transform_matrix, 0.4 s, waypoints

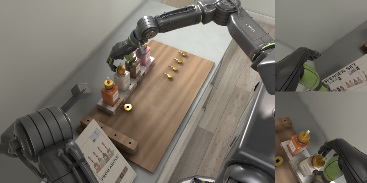R 591 -143 159, -1 0 -100, 88 48 -1, 46, tips 15 16 124, 24 77 125, 6 77 125, -10 40 66, -21 39 59. L 467 355 411, 0 0 -100, -100 0 0, 96, tips 15 12 123, 21 -106 124, 4 -106 125, -13 -107 122, -28 -104 102. Base. Camera 158 455 920, 32 -54 -78, -86 -51 -1
right matrix: -0.475 0.880 -0.010 0.591 0.880 0.475 -0.002 -0.143 0.003 -0.010 -1.000 0.159; gripper: 0.046; thumb: 0.015 0.016 0.124; index: 0.024 0.077 0.125; middle: 0.006 0.077 0.125; ring: -0.010 0.040 0.066; little: -0.021 0.039 0.059
left matrix: 0.001 -1.000 -0.001 0.467 -1.000 -0.001 -0.003 0.355 0.003 0.001 -1.000 0.411; gripper: 0.096; thumb: 0.015 0.012 0.123; index: 0.021 -0.106 0.124; middle: 0.004 -0.106 0.125; ring: -0.013 -0.107 0.122; little: -0.028 -0.104 0.102
base: 0.000 0.000 0.000

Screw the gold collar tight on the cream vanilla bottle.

right matrix: -0.898 0.440 -0.009 0.593 0.440 0.898 0.004 -0.143 0.010 -0.001 -1.000 0.160; middle: 0.006 0.078 0.125; ring: -0.010 0.040 0.065; little: -0.022 0.040 0.059
